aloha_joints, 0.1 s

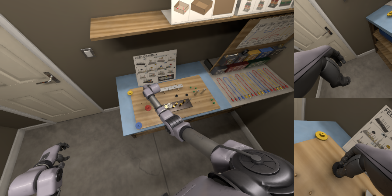R joints 32 0 48 0 -43 0, 653 -271 47, 0 0 -100, 100 0 0, 13, tips 18 34 126, 22 63 128, 5 61 127, -15 92 122, -35 82 110. L joints -9 36 122 26 -72 19, 440 389 206, 0 0 -100, -100 0 0, 44, tips 15 -18 124, 23 -76 126, 5 -76 125, -13 -76 122, -34 -77 109. Torso joints 797. Base. Head -29 62. Camera 216 -31 871, 41 -23 -88, -49 -87 0
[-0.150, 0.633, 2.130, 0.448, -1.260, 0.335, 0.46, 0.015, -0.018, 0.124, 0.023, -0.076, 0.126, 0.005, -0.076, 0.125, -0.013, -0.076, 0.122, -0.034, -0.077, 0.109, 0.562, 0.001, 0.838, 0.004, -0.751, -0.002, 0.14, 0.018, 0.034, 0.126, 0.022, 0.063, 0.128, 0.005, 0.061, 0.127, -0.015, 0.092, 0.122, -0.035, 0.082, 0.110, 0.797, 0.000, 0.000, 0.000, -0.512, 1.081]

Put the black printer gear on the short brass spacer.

[-0.153, 0.634, 2.132, 0.447, -1.259, 0.336, 0.46, 0.014, -0.017, 0.124, 0.024, -0.076, 0.126, 0.005, -0.076, 0.125, -0.014, -0.076, 0.122, -0.035, -0.077, 0.109, 0.457, 0.020, 1.102, 0.010, -0.912, 0.016, 0.00, 0.018, 0.045, 0.123, 0.021, 0.057, 0.126, 0.005, 0.054, 0.125, -0.015, 0.092, 0.122, -0.035, 0.083, 0.110, 0.797, 0.000, 0.000, 0.000, -0.510, 1.079]
